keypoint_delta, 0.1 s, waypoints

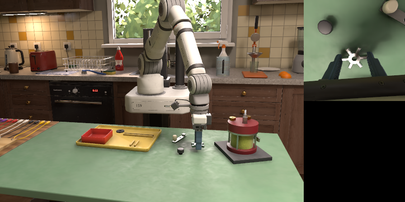R 163 413 997, 0 100 1, 9 -1 100, 51. Base. Camera 438, -1 24 97, 100 2 0

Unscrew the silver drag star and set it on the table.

R500514500501500510499500491 B500500500
